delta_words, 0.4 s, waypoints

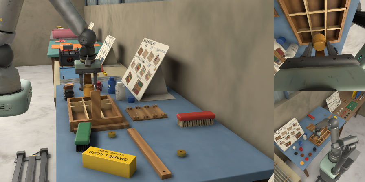R -219 339 1237, -5 98 20, -97 0 -26, 48. Base. Camera 441, 0 28 96, 100 0 0

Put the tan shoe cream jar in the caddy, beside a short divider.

R down 31 away 1 tipaway 0 close 10 B500500499
